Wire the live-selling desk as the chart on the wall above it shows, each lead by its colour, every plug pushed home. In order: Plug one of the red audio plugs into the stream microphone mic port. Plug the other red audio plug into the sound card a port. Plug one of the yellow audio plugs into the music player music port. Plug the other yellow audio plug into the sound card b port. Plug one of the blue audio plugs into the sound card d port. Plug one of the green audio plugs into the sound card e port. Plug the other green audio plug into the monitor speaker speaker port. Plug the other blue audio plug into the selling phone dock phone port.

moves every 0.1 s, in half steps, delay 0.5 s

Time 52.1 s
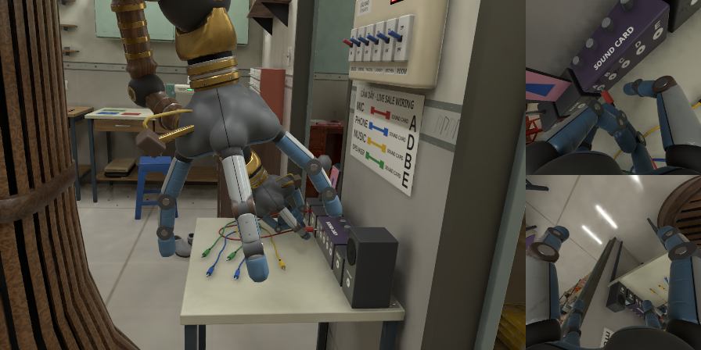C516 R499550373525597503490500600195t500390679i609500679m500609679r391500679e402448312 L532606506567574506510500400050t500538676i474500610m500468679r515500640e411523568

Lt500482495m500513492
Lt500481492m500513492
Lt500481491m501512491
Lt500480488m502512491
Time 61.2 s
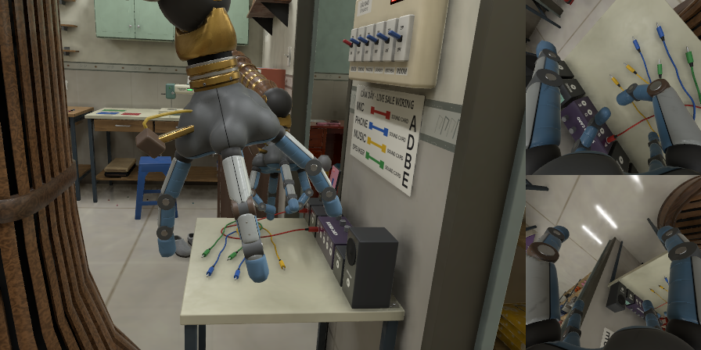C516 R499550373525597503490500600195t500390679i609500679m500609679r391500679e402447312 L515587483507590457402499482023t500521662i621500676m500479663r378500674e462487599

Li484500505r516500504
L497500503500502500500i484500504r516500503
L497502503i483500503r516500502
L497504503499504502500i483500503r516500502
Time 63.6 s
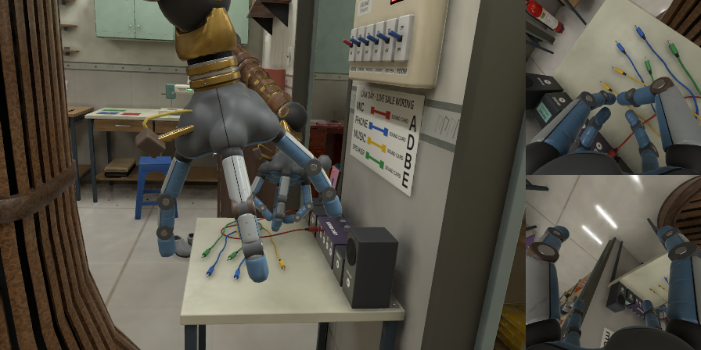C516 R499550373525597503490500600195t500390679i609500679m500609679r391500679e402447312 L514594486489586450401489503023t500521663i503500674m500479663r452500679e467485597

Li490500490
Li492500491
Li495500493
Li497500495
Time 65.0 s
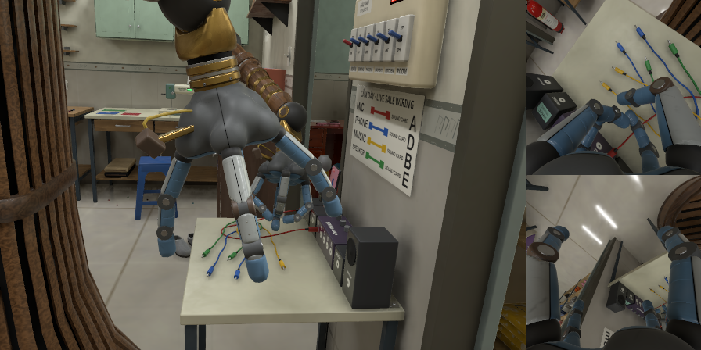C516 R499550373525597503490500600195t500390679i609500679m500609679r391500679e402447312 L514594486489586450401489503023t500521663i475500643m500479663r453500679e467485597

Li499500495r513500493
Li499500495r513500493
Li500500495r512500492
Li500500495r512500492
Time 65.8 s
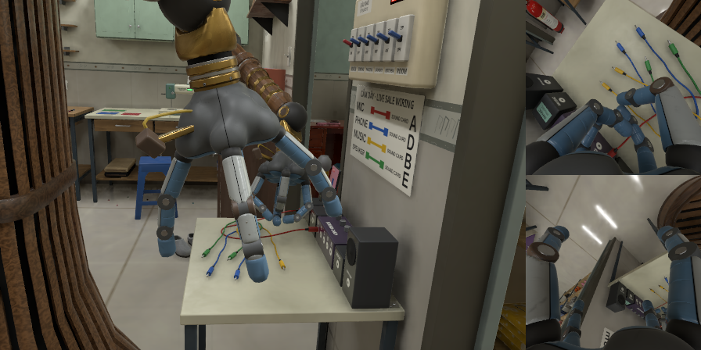C516 R499550373525597503490500600195t500390679i609500679m500609679r391500679e402447312 L514594486489586450401489503023t500521663i473500630m500479663r484500667e467485597

L500506494i501500495r509500490
L501516487i501500496r509500489
L501532477i501500496r509500489
L502542470i501500496r508500489
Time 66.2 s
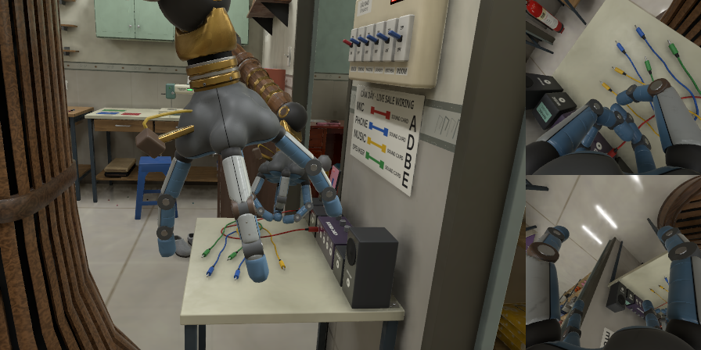C516 R499550373525597503490500600195t500390679i609500679m500609679r391500679e402447312 L514594486489586450401489503022t500521663i473500625m500479663r496500658e467485597

L503548466r508500489e512524447
L505548467i501500501r508500490
L502544473501500498500r507500490
L503538479r507500491
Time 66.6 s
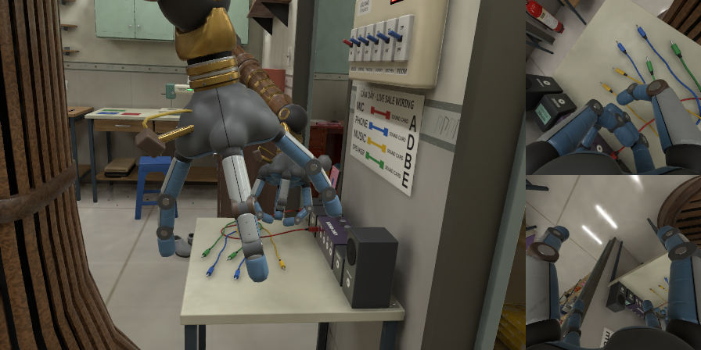C516 R498550373525597503490500600195t500390679i609500679m500609679r391500679e402447312 L514596484489586450401489503023t500521663i473500617m500479663r506500648e468486594

L502530486r507500490
L499524492
L498518496r507500489
L498512499
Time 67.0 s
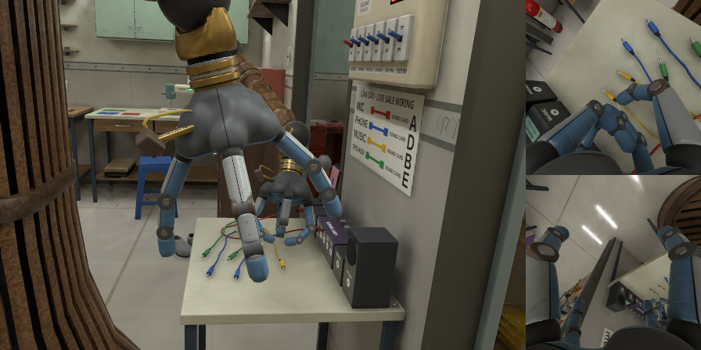C516 R499550373525597503490500600195t500390679i609500679m500609679r391500679e402447312 L515608476488586450401488503023t500521663i473500611m500479663r512500640e470493581

L498506499r507500489
L497504500
hold
hold
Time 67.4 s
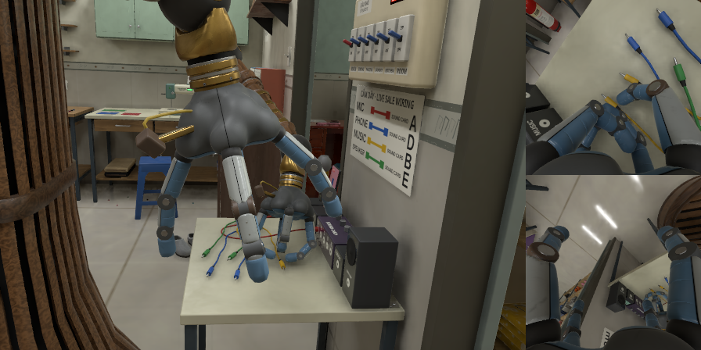C516 R499550373525597503490500600195t500390679i609500679m500609679r391500679e402447312 L516614473488586450401488503023t500522663i473500611m500479663r514500640e469496575

L499500502
hold
Lt500491502m499506501
Lt500490503m499506500
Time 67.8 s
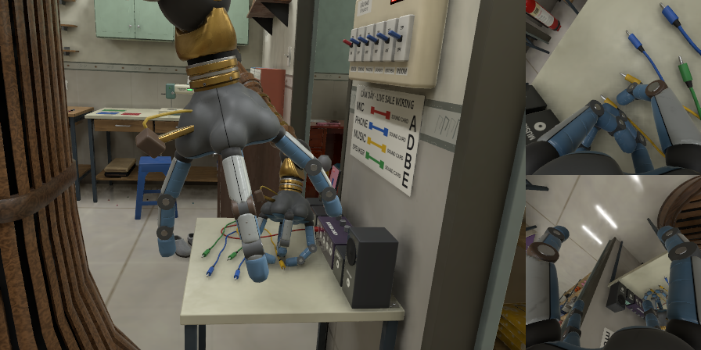C516 R499550373525597503490500600195t500390679i609500679m500609679r391500679e402447312 L516616472489586450401489503022t500521663i473500610m500479662r514500640e469497575

Lt500489500m499506500
Lt500487497m500510493
Lt500486495m500511491
Lt500486494
Lt500484492
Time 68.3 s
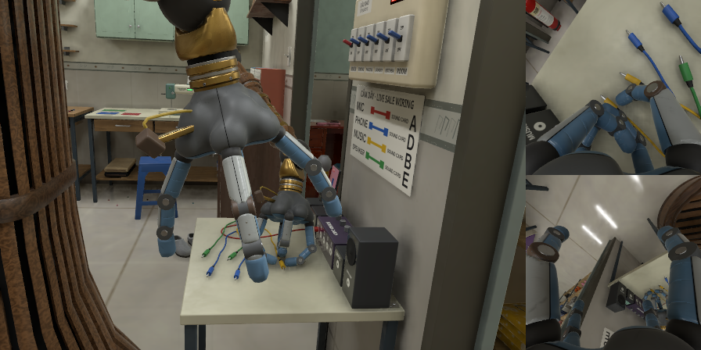C516 R499550373525597503490500600195t500390679i609500679m500609679r391500679e402447312 L516616472489586450401489503014t500516665i473500610m501482663r514500640e469497574

Lt500483490
Lt500482487
Lt500482485
Lt500482485
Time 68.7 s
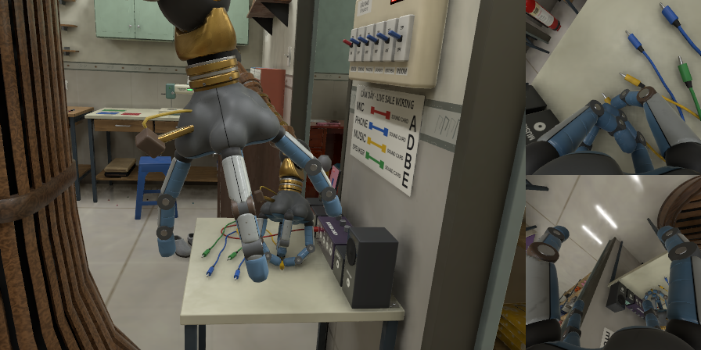C516 R498550373525597503490500600195t500390679i609500679m500609679r391500679e402447312 L516616472489586450401489503003t500506665i473500610m500483664r514500640e469497575

hold
hold
hold
L502502501
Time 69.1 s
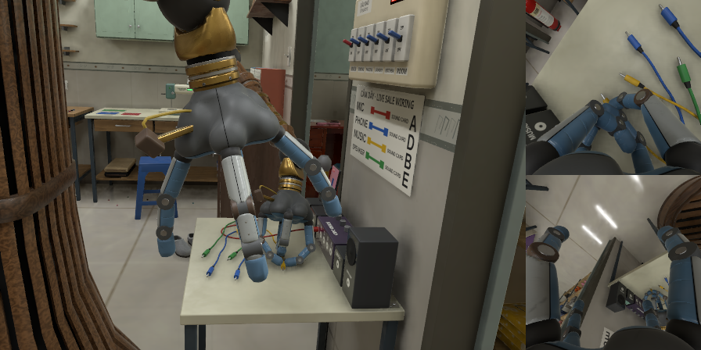C516 R498550373525597503490500600195t500390679i609500679m500609679r391500679e402447312 L515615472489586450401489503002t500501665i473500610m500479665r514500640e469497575

L502496501
L500488500500496500500e506492508
L497478500500488500500e504488520
L496468502501480498500
L497462503501472498500
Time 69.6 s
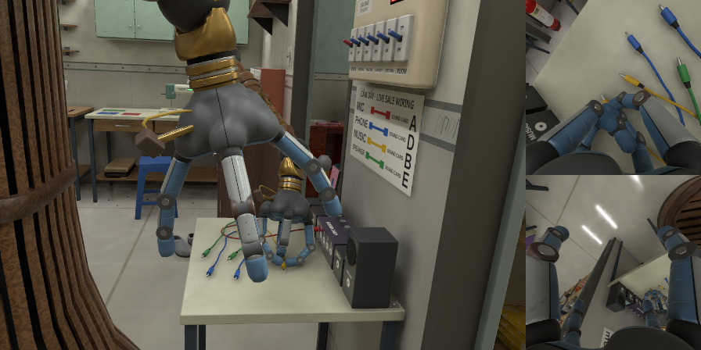C516 R498550373525597503490500600195t500390679i609500679m500609679r391500679e402447312 L515615472489586450401489503003t500501666i473500610m500479665r514500640e469497575

L497470497501468498500
L501480493501466498500
L505490488501466498500
L509496487501466498500e467530492
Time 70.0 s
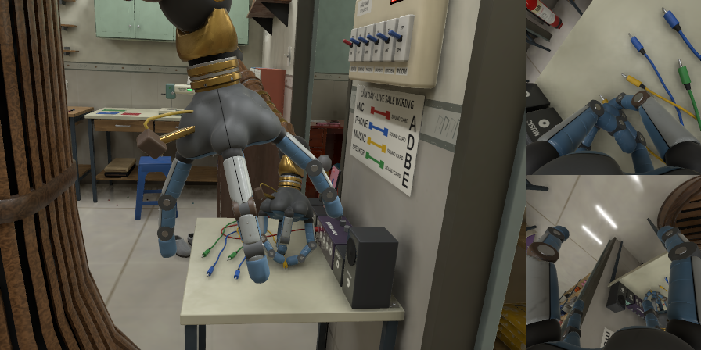C516 R499550373525597503490500600195t500390679i609500679m500609679r391500679e402448312 L516613472491586450401489499002t500499665i473500610m499477666r514500640e470495577

L510498485501466498500e462536486
L511496488503466497500e453540481
L509496487503466497500e450542472
L509498487503464497500e448544465
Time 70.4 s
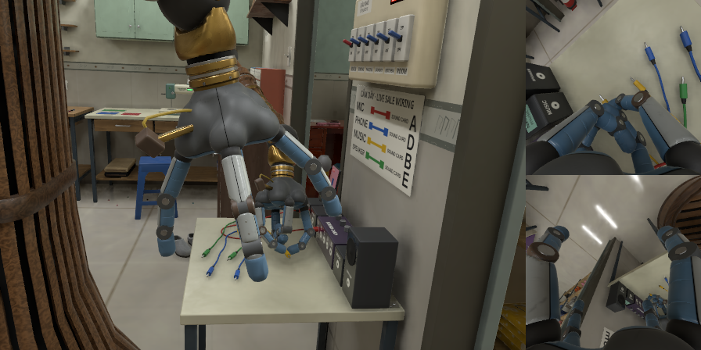C516 R498550373525597503490500600195t500390679i609500679m500609679r391500679e402447312 L517607471504587451404490475002t500498665i473500610m499477667r514500640e465496584

L509498484503464497500e450544460
L510498485504464498500e453540454
L510498485504464498500e455538448
L509498484504466498500e458534445
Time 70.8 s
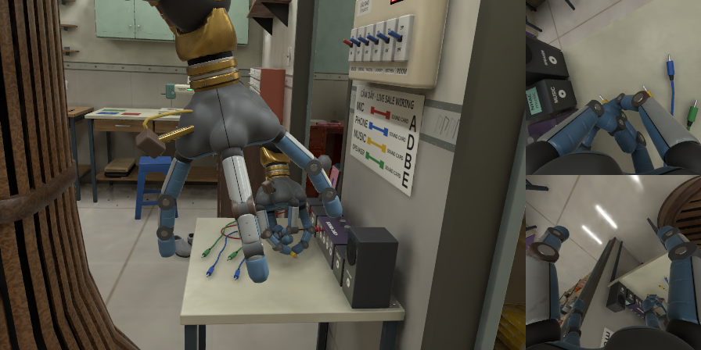C516 R499550373525597503490500600195t500390679i609500679m500609679r391500679e402447312 L520606468518588456415492448002t500499665i473500610m499476667r514500640e454505580

L507498485504466498500e461530442
L509498487504464498500e466526439
L510496485504464498500e473524437
L509498484504466498500e480518438
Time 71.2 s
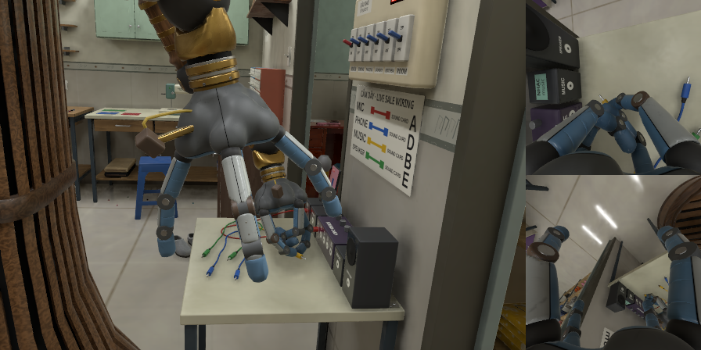C516 R498550373525597503490500600195t500390679i609500679m500609679r391500679e402447312 L523606465530589464432493427002t500498665i473500610m499476667r514500640e444514570

L507500485504466498500e490512441
L507498485504464498500e505504446
L507498485504464498500e521498452
L507498485503466500500
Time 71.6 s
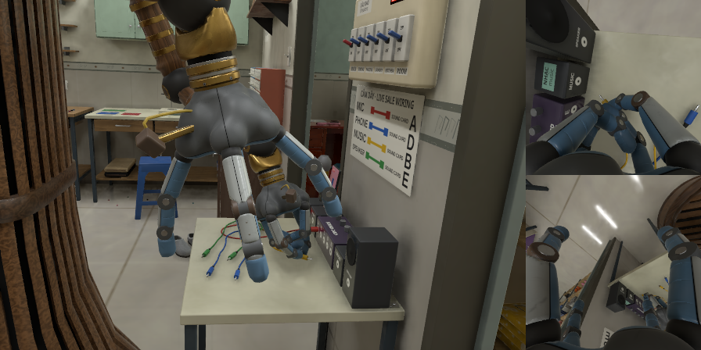C516 R499550373525597503490500600195t500390679i609500679m500609679r391500679e402447312 L526606462537589474451495413002t500498665i473500610m499476667r514500640e438518561

L510498485503466500500
L510496485503466500500
L516498488503472500500
L519500490502478501500
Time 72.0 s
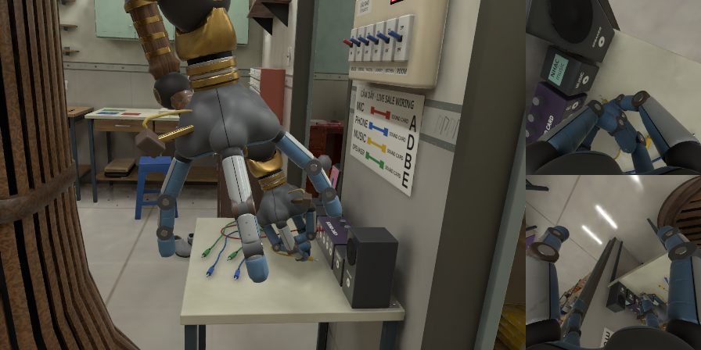C516 R499550373525597503490500600195t500390679i609500679m500609679r391500679e402448312 L529605459542590489480497402002t500497665i473500610m499476667r514500640e437521546

L518500497500488500500e522488472
L514502502e506496481
L507502504e504498490
Le504498495
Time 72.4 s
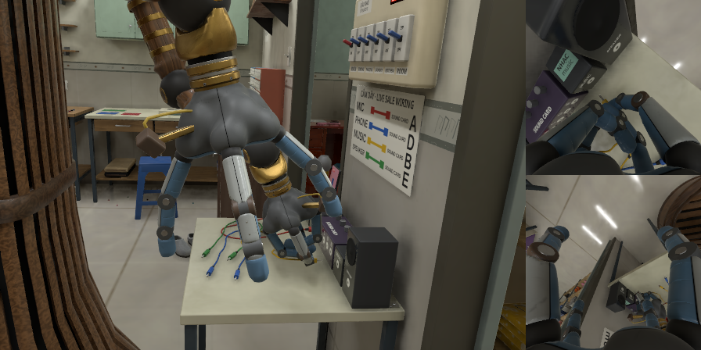C516 R499550373525597503490500600195t500390679i609500679m500609679r391500679e402448312 L532605456543590501503499400002t500498665i473500610m499476667r514500640e444519540

hold
hold
L504498498499506502500
L510498498499510502500
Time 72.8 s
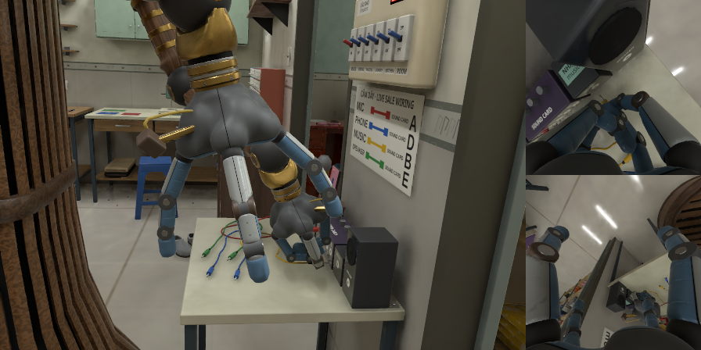C516 R499550373525597503490500600195t500390679i609500679m500609679r391500679e402447312 L536606455542590506514500401002t500498665i473500610m499476667r514500640e448516534

L514498502
L514498502500502500500
L510496501
L506498502
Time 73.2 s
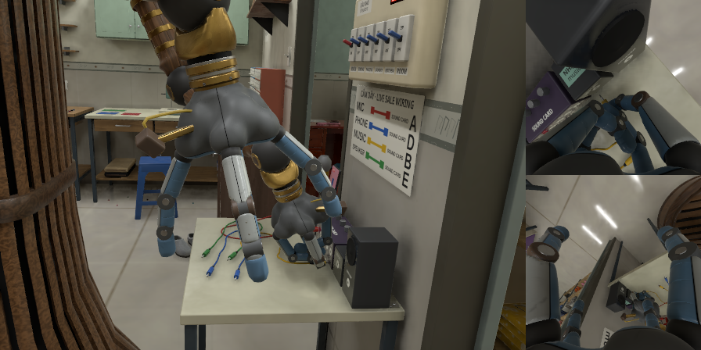C516 R499550373525597503490500600195t500390679i609500679m500609679r391500679e402447312 L537606455542590505513500401002t500498665i473500610m499476667r514500640e449516534

hold
hold
hold
L504498501
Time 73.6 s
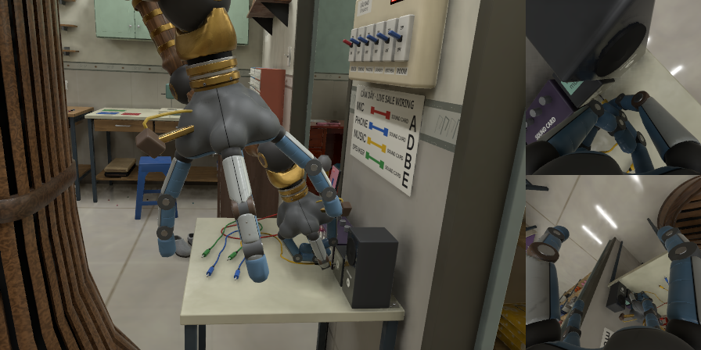C516 R499550373525597503490500600195t500390679i609500679m500609679r391500679e402447312 L540606455542591504509500400002t500498665i473500610m499476667r514500640e451515534

L506498502
L505496504
L506496505
L506496505
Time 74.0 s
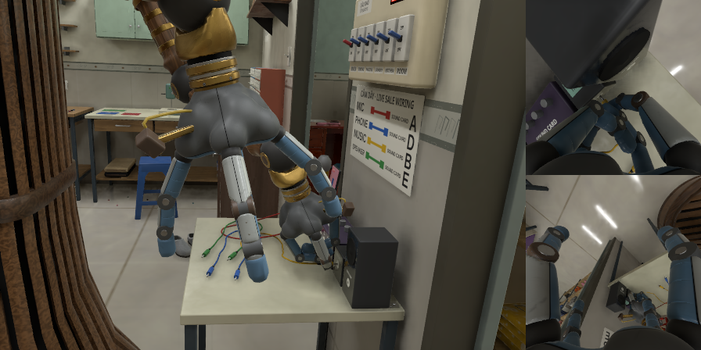C516 R498550373525597503490500600195t500390679i609500679m500609679r391500679e402447312 L541606455542591504509500400002t500498665i473500610m499476667r514500640e452515534

L506494502
L504494498
L503496497
L503498497
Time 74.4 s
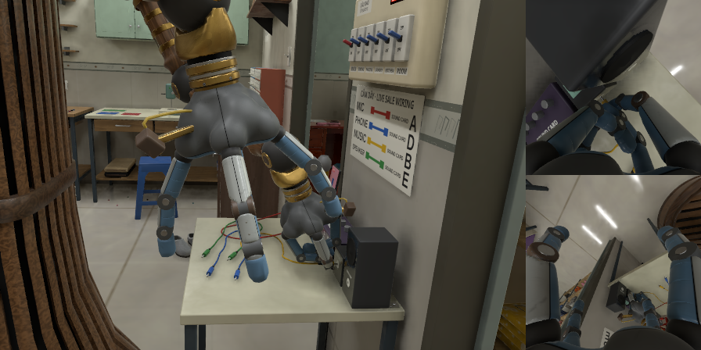C516 R498550373525597503490500600195t500390679i609500679m500609679r391500679e402447312 L541606455542591504509500400002t500498665i473500610m499476667r514500640e452515534

L504500498
L504502501
L503502503
L500498503
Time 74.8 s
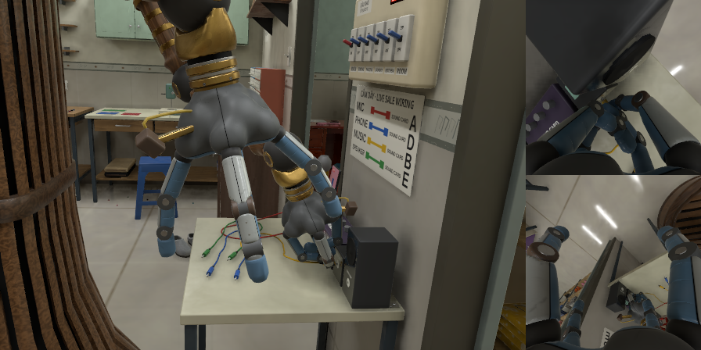C516 R499550373525597503490500600195t500390679i609500679m500609679r391500679e402448312 L542606455542591504509500400002t500497664i473500610m499476667r514500640e453514533

L499496502
hold
hold
Lt500509501m500494499
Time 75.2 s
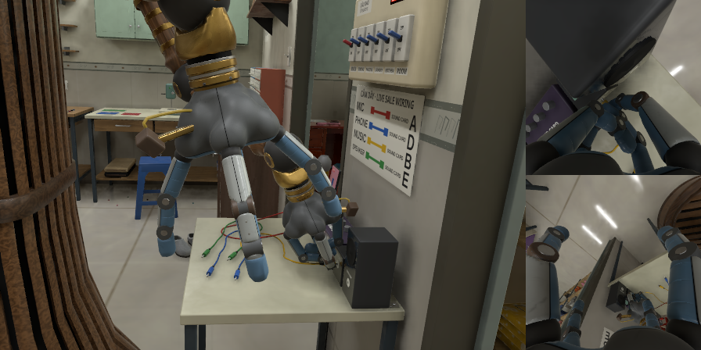C516 R498550373525597503490500600195t500390679i609500679m500609679r391500679e402447312 L542606455542591504509500400003t500498664i473500610m498476667r514500640e453514533

Lt500510504m501494499
Lt500510503m502487506
L496498502t500510503m501494505
Lt500511503m501504502
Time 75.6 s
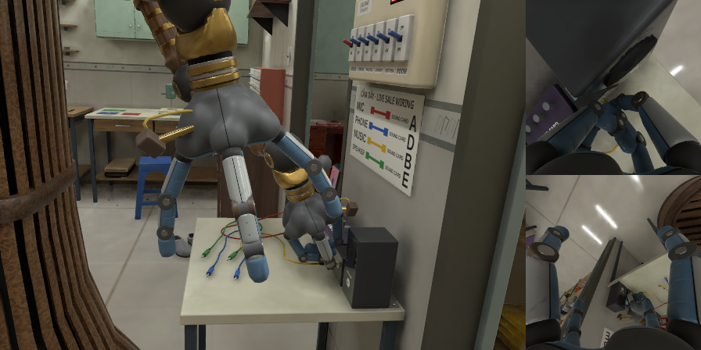C516 R499550373525597503490500600195t500390679i609500679m500609679r391500679e402447312 L542606455542591504509500400002t500497664i473500610m498476667r514500640e453514533

Lt500511502m500506501
Lt500511502m500506501
Lt500511501m500504501
Lt500511501m500502502
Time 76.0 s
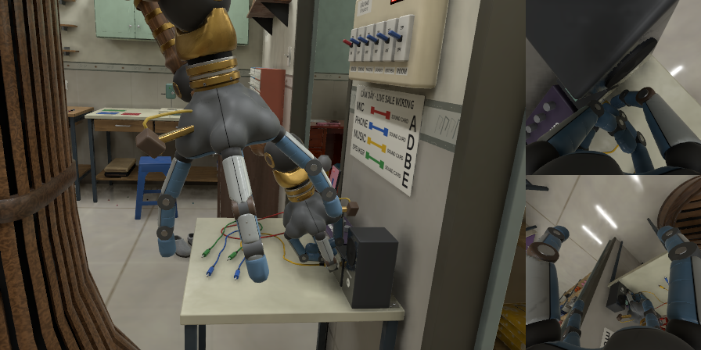C516 R499550373525597503490500600195t500390679i609500679m500609679r391500679e402447312 L543606455542591504509500400021t500508667i473500610m500467669r514500640e453514533

Lt500509501m500502502
Lt500506501m500503501
Lt500503501m500504501
Lt500502502m500503502
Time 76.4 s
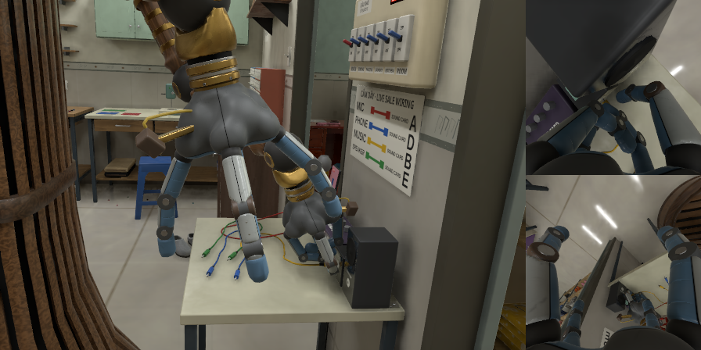C516 R499550373525597503490500600195t500390679i609500679m500609679r391500679e402447312 L543606455542591504509500400030t500522670i473500610m500473671r514500640e453514533

L496500502500500497500t500502502m500500502
L493500502501500493500t500502502m500496503
L490502502501500487500t500503502m500491504
L486502504500500479500t500502502m500487505e453524499
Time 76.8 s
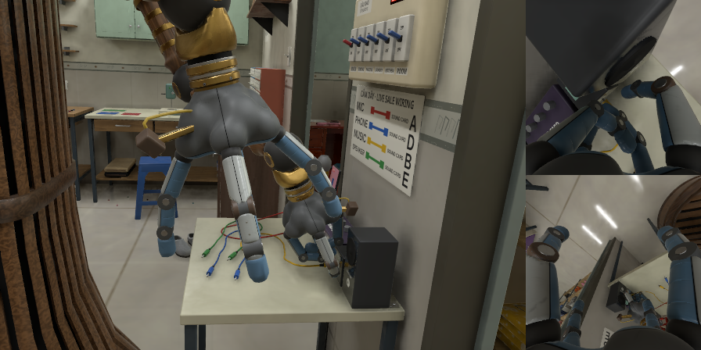C516 R499550373525597503490500600195t500390679i609500679m500609679r391500679e402447312 L542606455542591504509500400039t500533671i473500610m500474673r514500640e453514533

L481502507502498473500t500502502m500493503e439528497
L478500507502498470500m500499500r507500488e439524494
L482502506502500473500m500504499e448518492
L486502504503500481500e463512491
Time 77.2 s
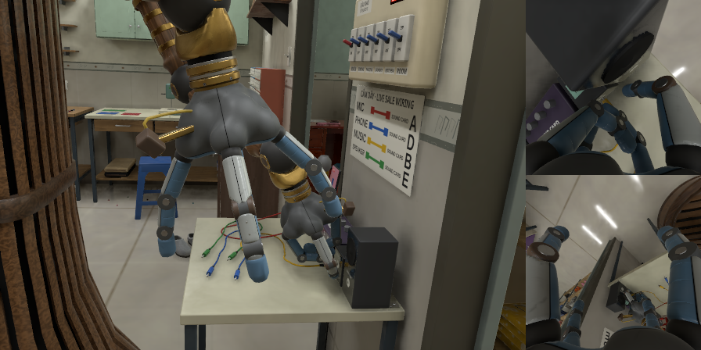C516 R499550373525597503490500600195t500390679i609500679m500609679r391500679e402447312 L542606455547588504509500400045t500536674i473500610m500471677r514500640e450516534

L492500503502500489500e478506492
hold
hold
hold
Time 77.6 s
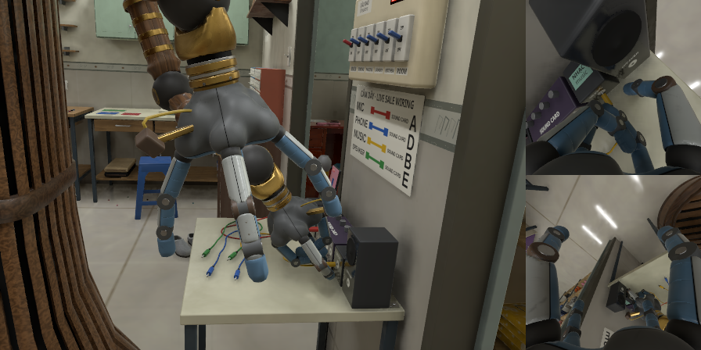C516 R498550373525597503490500600195t500390679i609500679m500609679r391500679e402447312 L539606456561579505509500400054t500538676i473500610m500465680r515500640e439520534

hold
hold
Lt500488500m500507500
Lt500495505m500508499
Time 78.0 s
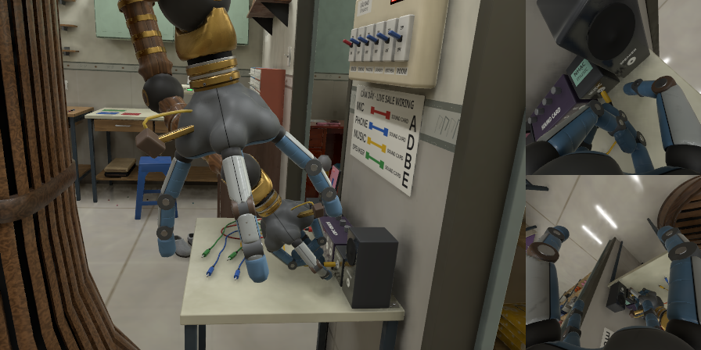C516 R499550373525597503490500600195t500390679i609500679m500609679r391500679e402448312 L538607456566575506509500400051t500538676i473500610m500467679r515500640e433522532

Lt500494505m500514494
Lt500492502m500514493
Lt500487499m500514493
Lt500484495m500513492
Lt500482493m500513492
